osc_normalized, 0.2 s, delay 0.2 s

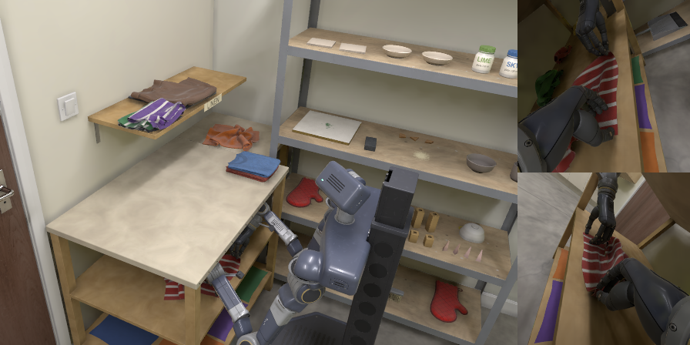R 487 -152 501, 8 19 -98, 38 90 21, 0, tips 16 40 123, 21 54 126, 4 54 125, -13 48 122, -27 50 109. L 476 61 485, 1 -2 -100, -44 90 -2, 36, tips 15 -21 124, 21 -72 125, 4 -72 125, -13 -73 122, -28 -75 109. Base. Camera -129 1246 1837, 31 -80 -50, -91 -40 7

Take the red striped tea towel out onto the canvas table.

[0.000, 0.000, 0.000, 0.000, 0.000, 0.000, 1.00, 0.000, 0.000, 0.000, 0.000, 0.000, 0.000, 0.000, 0.000, 0.000, 0.000, 0.000, 0.000, 0.000, 0.000, 0.000, 0.004, -0.011, 0.000, 0.000, 0.000, 0.000, 0.69, 0.000, 0.000, 0.000, 0.000, 0.021, 0.000, 0.000, 0.021, 0.000, 0.000, 0.022, 0.000, -0.001, 0.022, 0.000, 0.000, 0.000, 0.000]
